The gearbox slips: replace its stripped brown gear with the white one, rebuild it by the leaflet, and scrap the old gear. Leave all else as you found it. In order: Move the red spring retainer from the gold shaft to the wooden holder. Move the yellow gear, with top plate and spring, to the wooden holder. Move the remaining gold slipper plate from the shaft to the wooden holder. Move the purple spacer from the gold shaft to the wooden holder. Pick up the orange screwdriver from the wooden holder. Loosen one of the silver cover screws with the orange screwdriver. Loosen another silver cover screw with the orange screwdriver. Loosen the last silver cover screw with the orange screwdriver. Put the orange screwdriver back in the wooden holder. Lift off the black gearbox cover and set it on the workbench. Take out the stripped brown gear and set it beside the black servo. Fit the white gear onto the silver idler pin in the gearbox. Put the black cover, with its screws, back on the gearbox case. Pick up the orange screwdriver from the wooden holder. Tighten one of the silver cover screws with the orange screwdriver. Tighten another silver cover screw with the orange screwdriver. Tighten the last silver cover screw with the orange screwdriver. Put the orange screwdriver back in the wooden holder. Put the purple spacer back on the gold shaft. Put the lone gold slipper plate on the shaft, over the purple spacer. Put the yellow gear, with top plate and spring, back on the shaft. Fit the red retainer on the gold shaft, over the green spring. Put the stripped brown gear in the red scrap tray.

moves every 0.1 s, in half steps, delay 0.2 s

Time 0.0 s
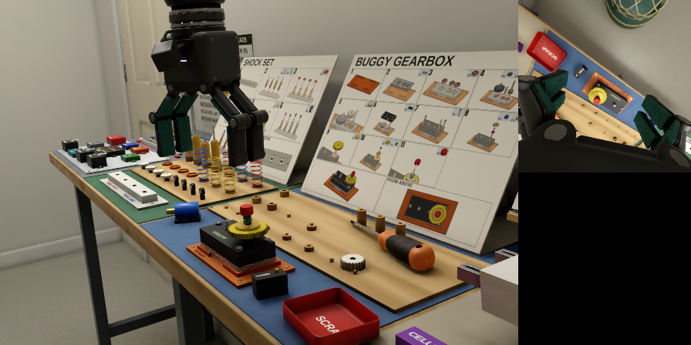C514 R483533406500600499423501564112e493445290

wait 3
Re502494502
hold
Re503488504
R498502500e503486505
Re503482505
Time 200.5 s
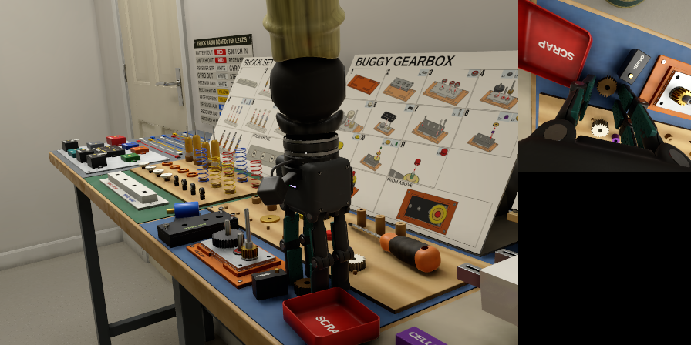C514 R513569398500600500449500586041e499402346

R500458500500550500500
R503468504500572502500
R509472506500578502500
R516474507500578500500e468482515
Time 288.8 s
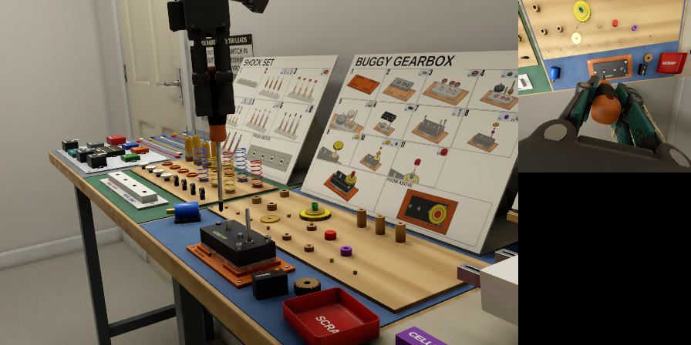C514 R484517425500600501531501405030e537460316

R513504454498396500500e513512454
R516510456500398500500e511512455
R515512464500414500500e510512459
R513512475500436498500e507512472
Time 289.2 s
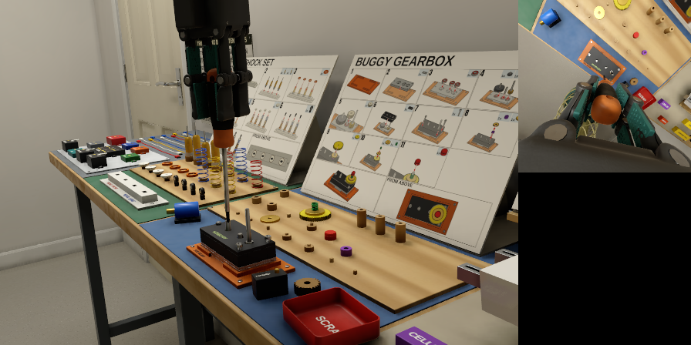C514 R486518416501600501584500446030e540462308

R507508486498462498500e505506483
R503504493
hold
hold
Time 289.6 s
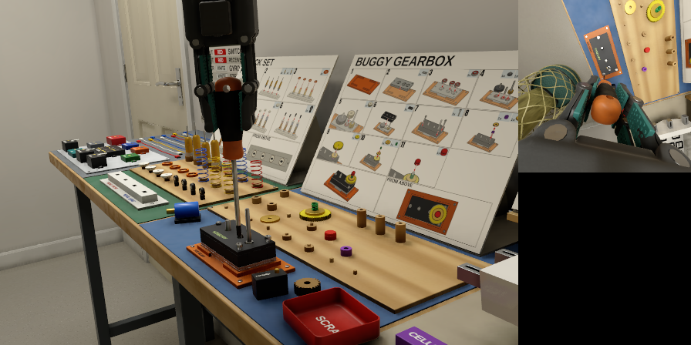C514 R490520410501600500600499493030e541464301

hold
R500500500
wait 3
R499504506500500502500
R500510512
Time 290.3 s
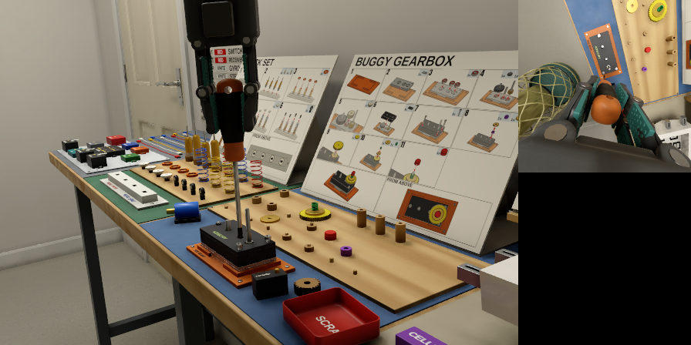C514 R490520410501600500600499493030e541464301

R500516510
R501518504500504500500
R500512498500524500500
R501512496500550500500e501506496
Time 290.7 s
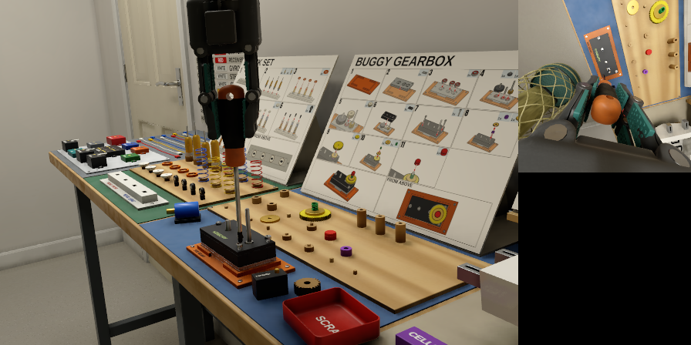C514 R490523412500600500600500493030e541465302

R504512497500576500500e501506496
R504512497498596502500e501504496
R503512495498604502500e501506496
R501512494500606502500e501502494
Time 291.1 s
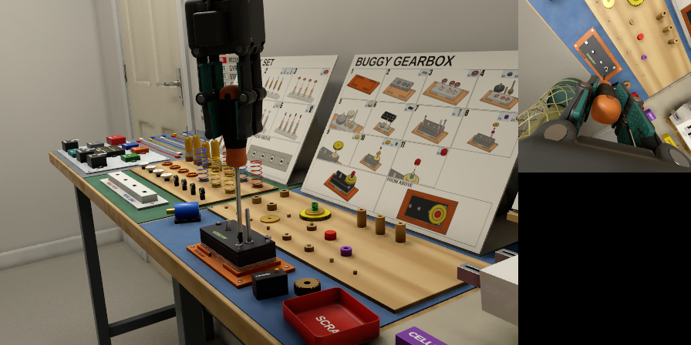C514 R491523411500600501583500444030e541464302

R499512494500606502500e501500494
R497512496500606502500e501502496
R497512496500596502500e501504496
R498512498500558502500
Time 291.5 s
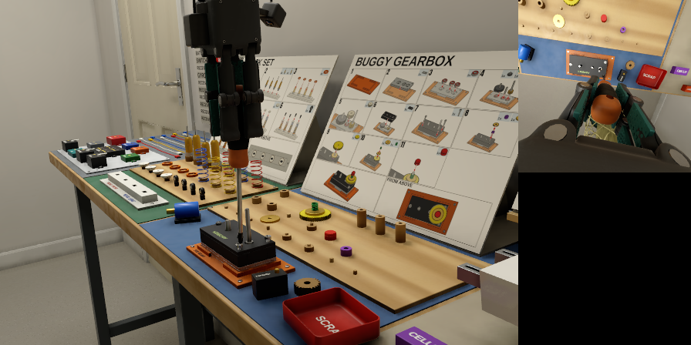C514 R491523410501600500519500402030e541463301

hold
hold
R500510502500500502507
R498506502
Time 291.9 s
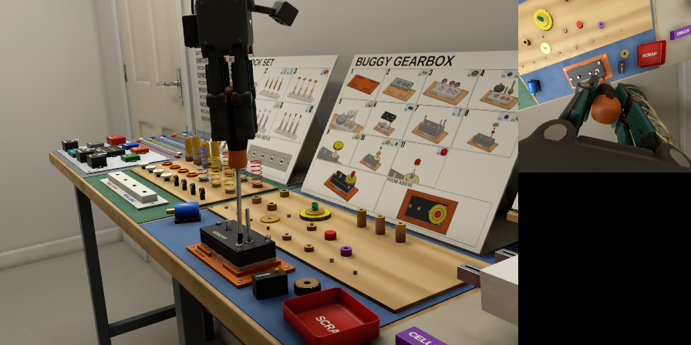C514 R491523409501600500494500400030e541463301

R498502500
R496502501
R492502500
R490502500
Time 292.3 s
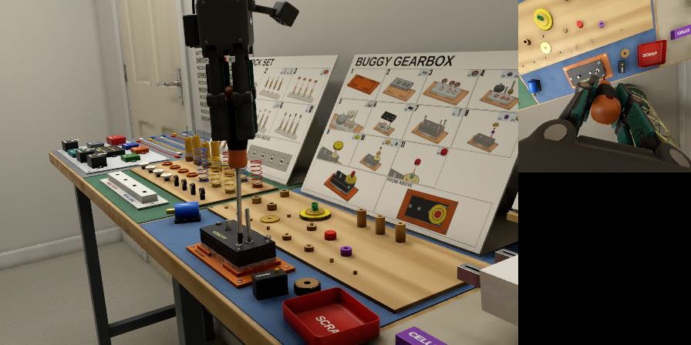C514 R491523410500600500494500400031e541463301

R490502502
hold
hold
hold
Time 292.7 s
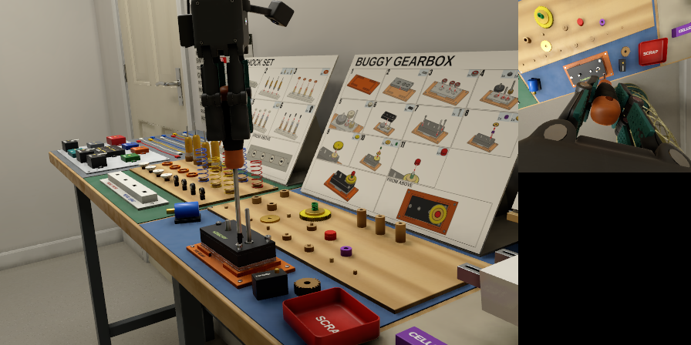C514 R489523410500600500494500400031e541462301

R500502500500500500490
hold
hold
hold
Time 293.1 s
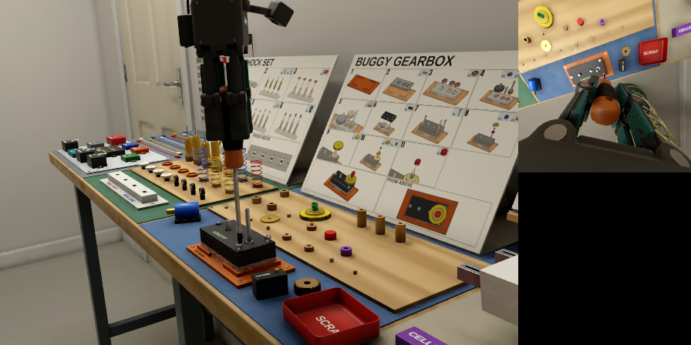C514 R489523410500600500494500400030e541462301

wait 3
R498504500
hold
hold
R500506500
hold
hold
R500506500500544502500e500508500
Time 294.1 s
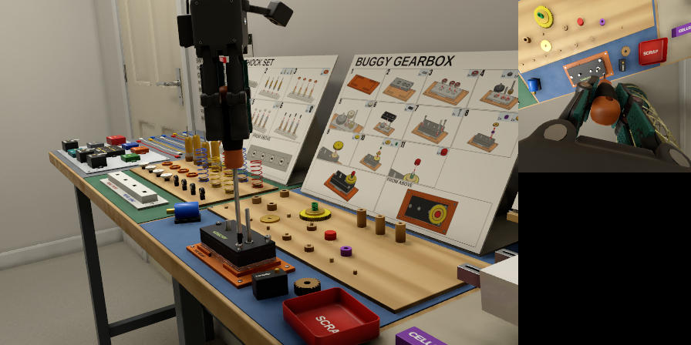C514 R489523410500600500494500400030e541462301

R500506502500586502500
R500506502500604500500e500498500
R498506502500606500500e500500500
R498506502502606500500e500504500
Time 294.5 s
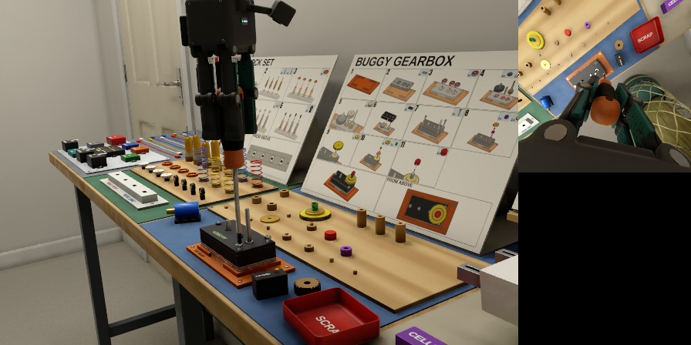C514 R489523410500600500447500415030e541462301

R500506502502604500500
R500506502502606500500e500500500
R501506504500608500500
R503506504500606500500e500498500
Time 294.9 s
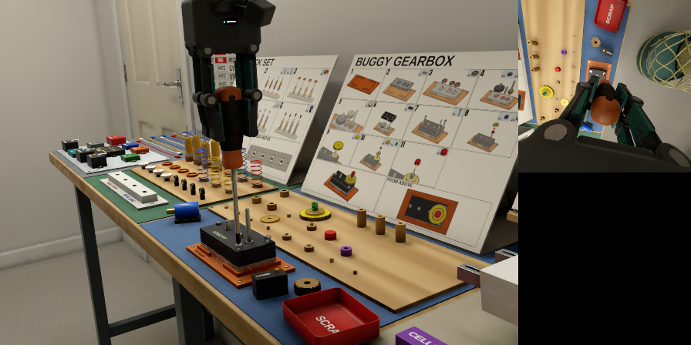C514 R489523410500600500402500478030e541461302

R502506502502606500500
R502506502502606500500e501500496
R502506502500604500500e502504498
R502506502500604500500
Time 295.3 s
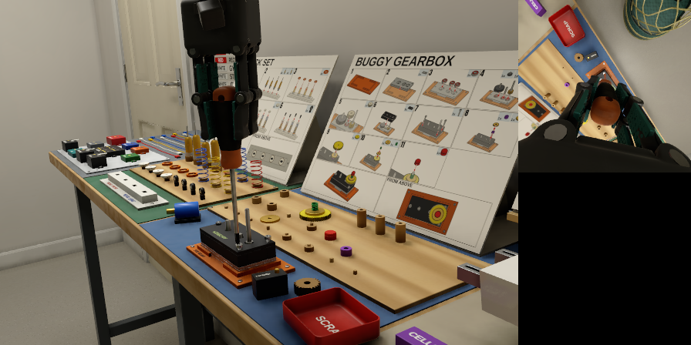C514 R489523410500600500410500545030e541460302

R502506500500606500500e500494498
R502506500502606500500e501502496
R502506500502600500500
R502506502500568502500
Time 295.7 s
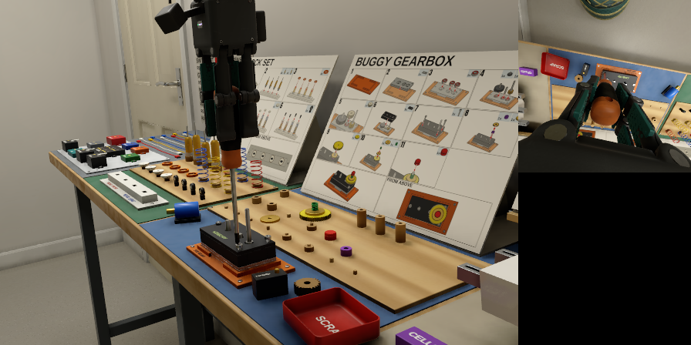C514 R489523410501600500476500597030e541459302

R500504502500528500500e500502500
R500498502
R500488500502496500500
R500486500502462500500e501500496
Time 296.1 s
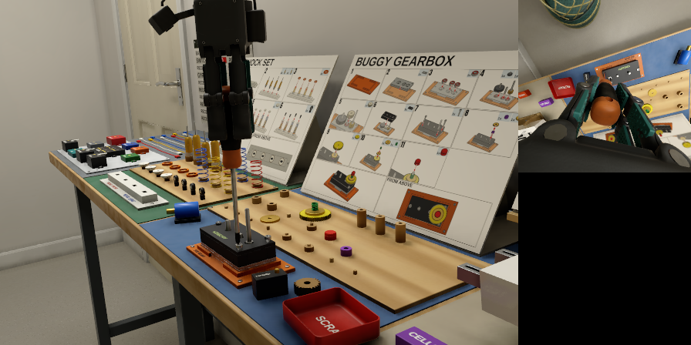C514 R489523410500600500506500600030e541458302

R498492500500422500500e500508502
R496500501500402500500e500508502
R498500500500396498500e502504498
R498498498500396498500e499504504
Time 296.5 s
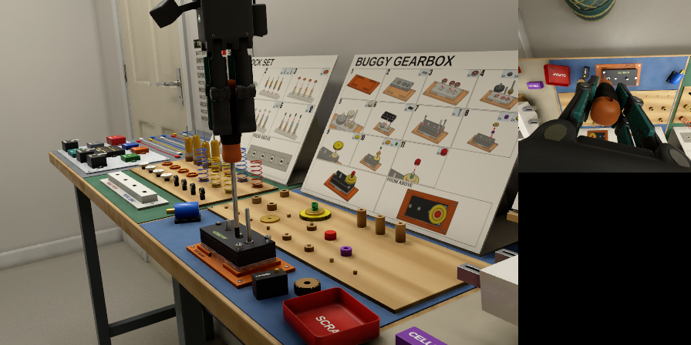C514 R489521411500600500468500595030e541459301

R498500498500396498500
R498500500500396500500e502506498
R498500500500396500500e502510498
R498500498500396498500e500512502
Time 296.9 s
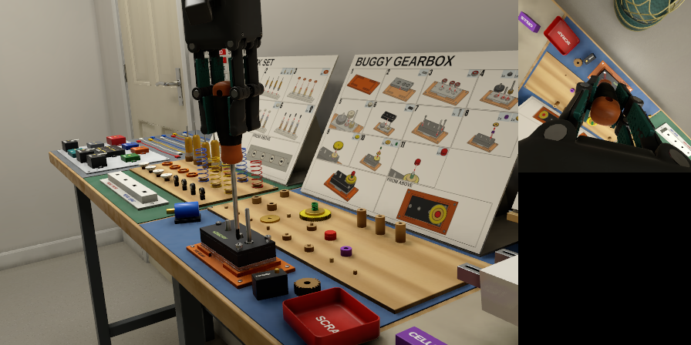C514 R489521410500600501411500546030e541459302

R498500498500396498500
R498498498500396498500e502504498
R498498500500394500500
R500500498500394500500e500508500
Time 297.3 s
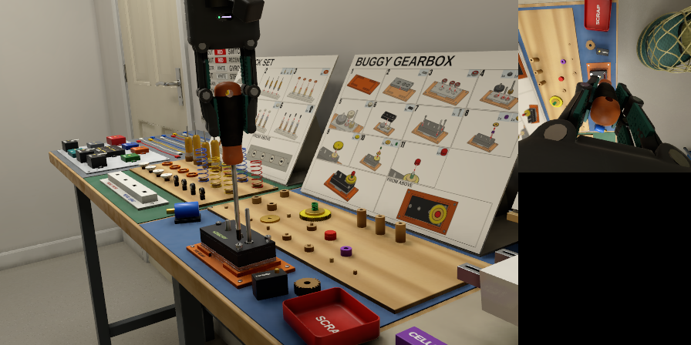C514 R489521410500600500405500470030e541461302

R500500498500396500500
R500500498500396498500e502508498
R500498500502396498500
R500500500500396500500e500508500
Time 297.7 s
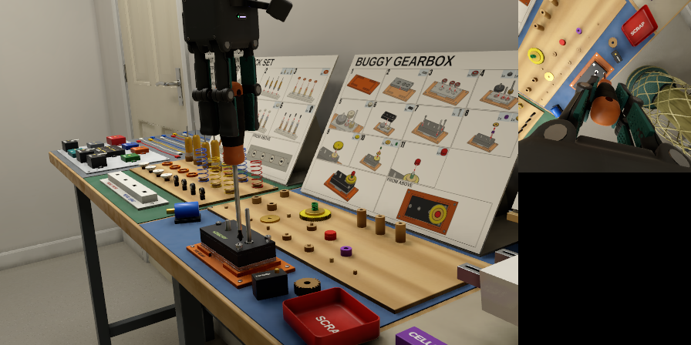C514 R489521410500600500462500407030e541462301

R500500498500396500500
R500500500500394500500e502508498
R502498500500396498500e500510502
R500500500500396498500
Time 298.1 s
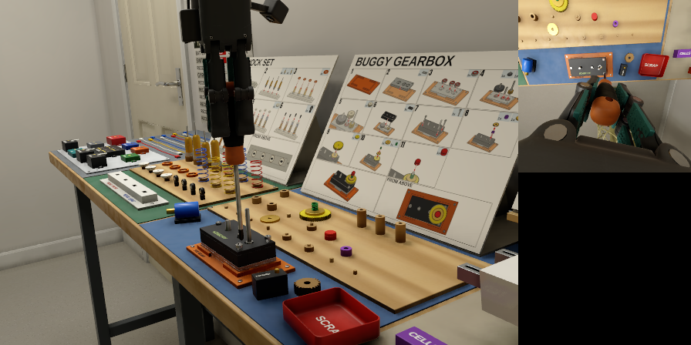C514 R489521410500600501530501404030e541463301

R500500502500396500500e500504500
R500498502500398500500
R500500500500412500500e500504500
R500498500502432500500
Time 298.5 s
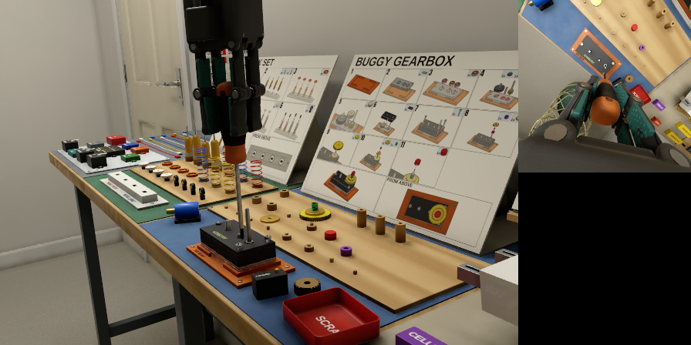C514 R490521410500600500588500453030e541464301

R498506500500460500500
R498512500e500510502
R500512502500498500500e500516502
Re500506500
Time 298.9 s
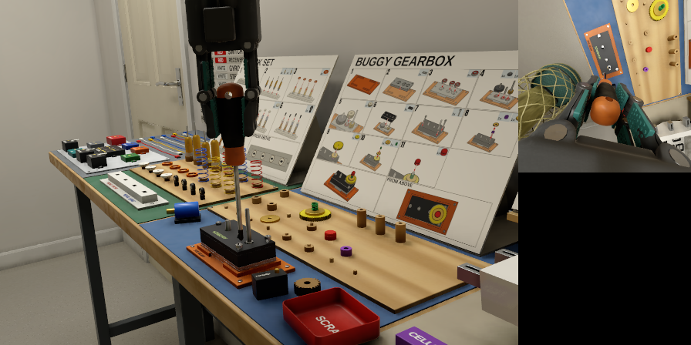C514 R490522410500600500600500493030e541465301

R500506500
hold
R500506500500506498500
R498506500500538500500
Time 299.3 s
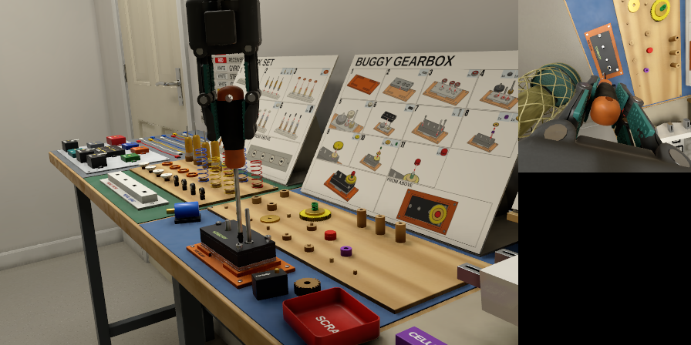C514 R490523410500600501600500493030e541466301

R498506500500576500500e500498500
R496506499500598500500e499504504
R496506501500604500500
R498506500500606502500e498500502
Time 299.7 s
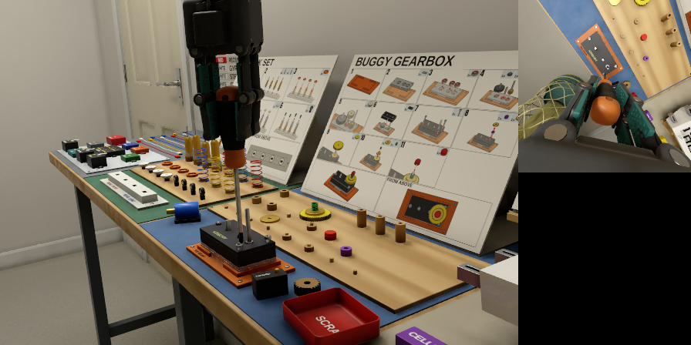C514 R489523410500600500591500458030e541465301

R496506501500606502500e500504500
R496504501500606502500e500502500
R496506503500606502500e502500498
R496506503500606502500e500500500
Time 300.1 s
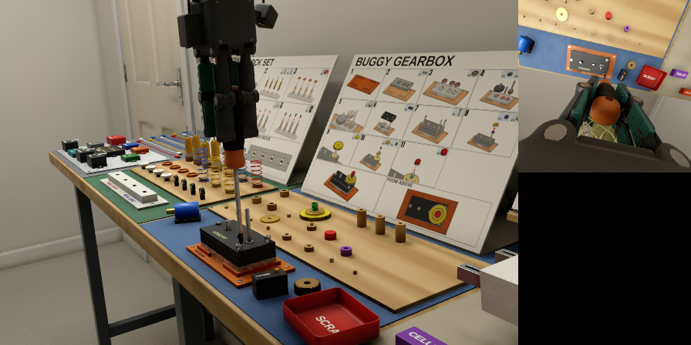C514 R489523410501600500535500406030e541465301

R496506503502606502500e501500496
R498504502502606502500e501502496
R500506502502606502500
R500506502500606502500e500500500
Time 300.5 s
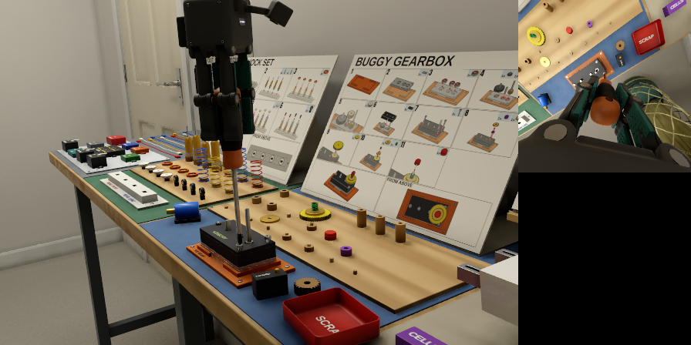C514 R488523410500600500451500413030e541464302

R501506504500606500500
R501506504500606500500e499500504
R501506504502608502500e501504496
R500504502502606502500e501504496
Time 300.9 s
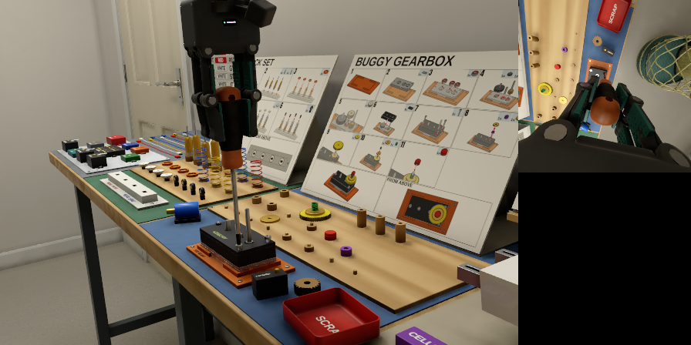C514 R489523411500600500407500464030e541463302

R502506500500606502500
R502506502500606502500e500494498
R500506502500606502500e500504500
R500506500500606502500
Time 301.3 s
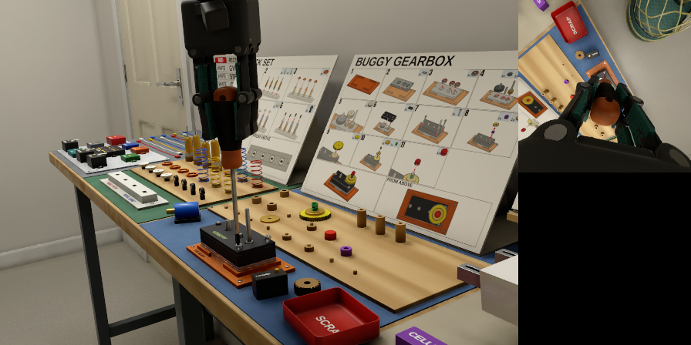C514 R489523411501600500408500540030e541462302

R502506500500606502500e501500496
R502506500502606502500
R500504500502592502500e502502491
R500504500502572502500
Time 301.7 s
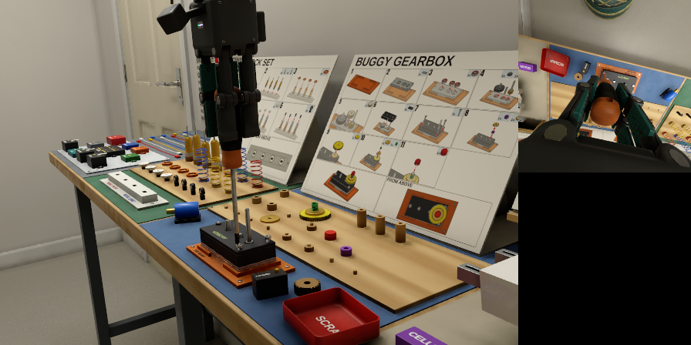C514 R490523411501600500472501596030e541460303

R502498500500544502500
R500488500
R498486500500470500500e500500500
R498492500500424498500e500506502
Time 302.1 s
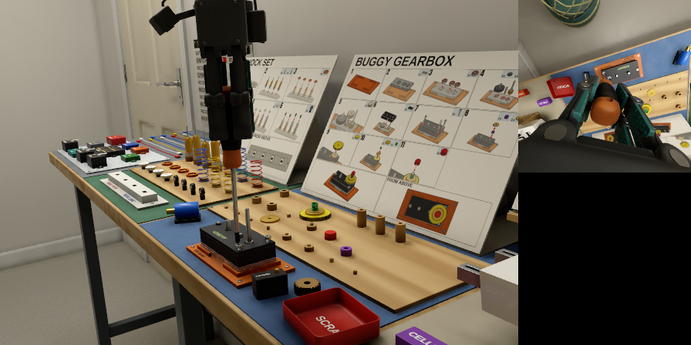C514 R490523411500600500506500600030e541460302

R498498500500402498500e500508502
R498500502500396500500
R496500501500396500500e499506504
R496498501500398498500
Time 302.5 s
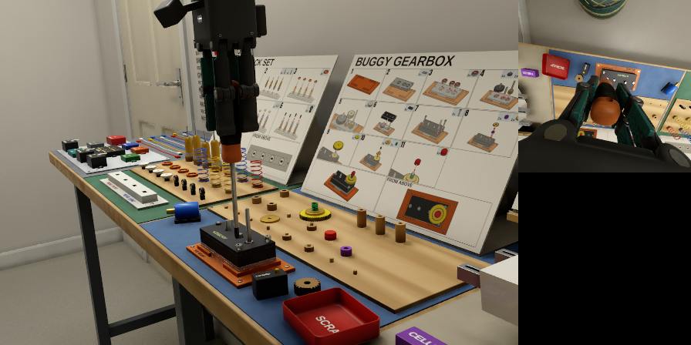C514 R489521411500600500452500588030e541460302

R496500499500398498500e500508502
R498498498500396500500
R498500498500396500500e502508498
R498498500500396500500e500510502
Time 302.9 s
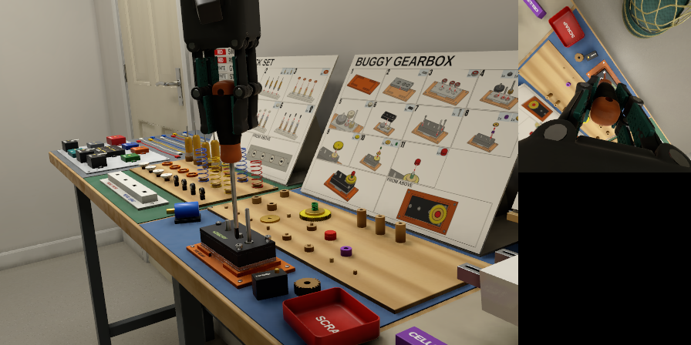C514 R489521411500600500404500529030e541461302

R498500498500394498500
R498500498500396498500e502508498
R497500496502396500500
R499502496500396500500e501506496
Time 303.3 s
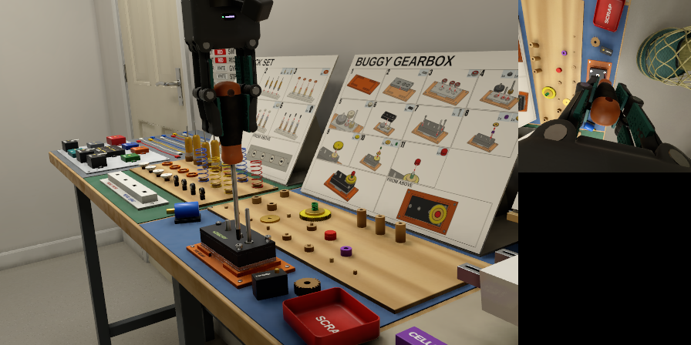C514 R489521411500600500417500445030e541463302

R502498498500396498500e500506500
R500500498500396498500
R500498500500396500500e500504500
R500498498500396500500
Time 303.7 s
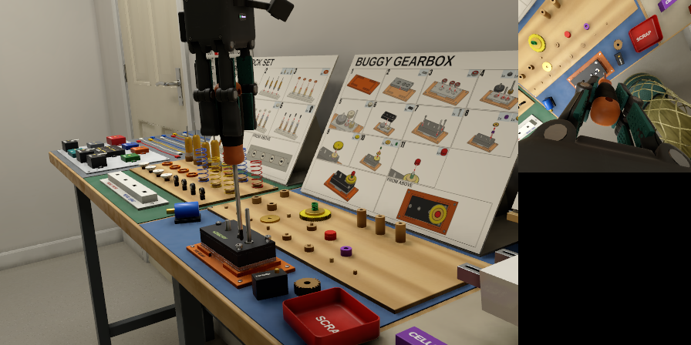C514 R489521410500600500479500402030e541464302

R500500498500394500500e500508500
R500500500500396500500
R502500500500396498500e500504500
R502498502502396498500e500508500
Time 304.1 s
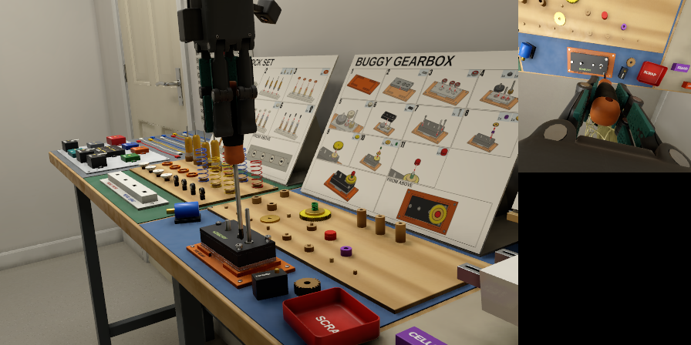C514 R489521410500600500554500416030e541465301

R500498500500398500500
R500500500500412500500e500504500
R500500502500430500500
R500508502500458500500
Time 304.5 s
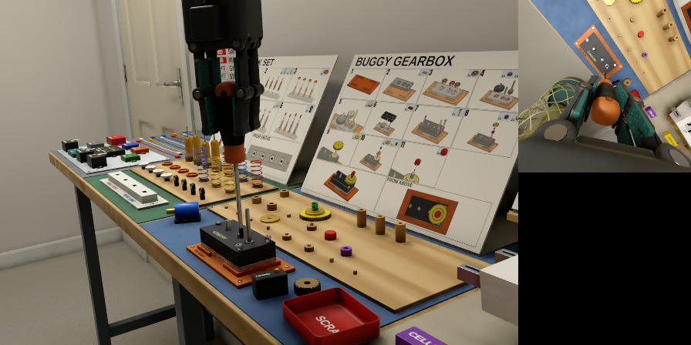C514 R490521410500600500595500467030e541465301

R500512500500482500500
R500512500
R500504500
hold
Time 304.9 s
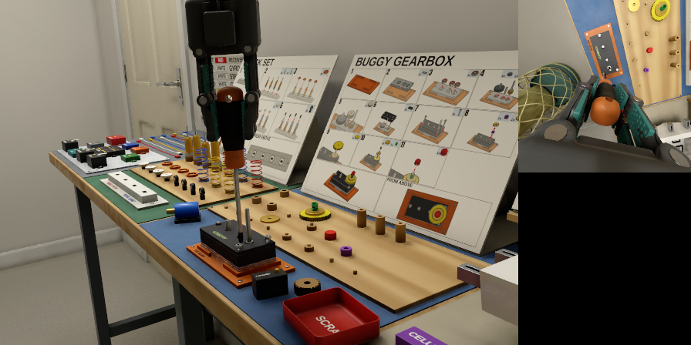C514 R490523410500600500600500494030e541466301

hold
R498504500500542500500e499508504
R496506499500584500500
R496506499500600500500e500500500
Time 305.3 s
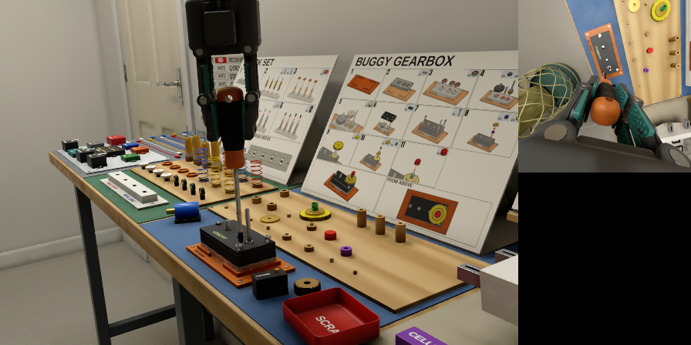C514 R490523410500600500600500490030e541466301

R496506501500602502500e500504500
R495506503500602502500e499504504
R495506503500604502500e499500504
R495506503500606502500e502502498
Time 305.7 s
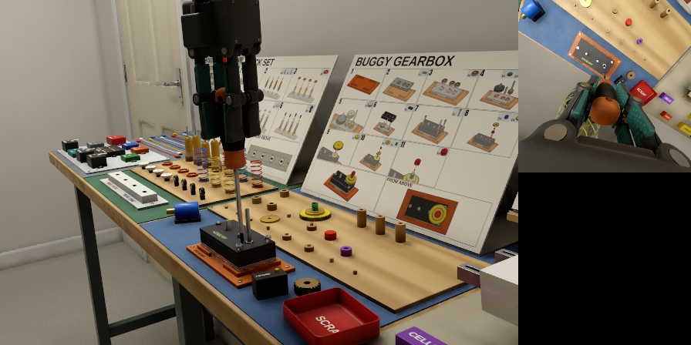C514 R489523410501600500560500420030e541466302

R497506505503606504500e501502496
R497506505502606502500e500500500
R497506505502606502500e500500500
R499506506502606502500e500500500
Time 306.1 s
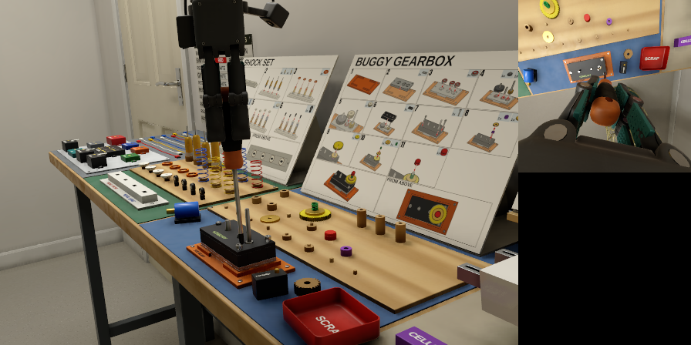C514 R488523410501600500487500401030e541465303

R501506506502606502500e500502500
R501506504502608502500e500504500
R501506504502608502500
R503506504502606502500e500498498
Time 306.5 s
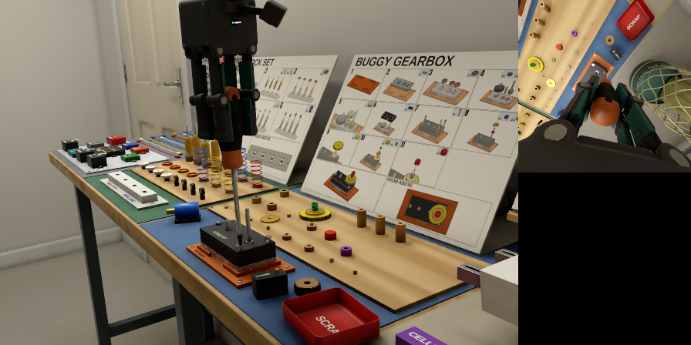C514 R488523411500600499428500431030e541465303

R503506504500606500500e500502500
R502506502500606500500e500502500
R502506502500606502500e501498496
R502506500502608502500e500500498
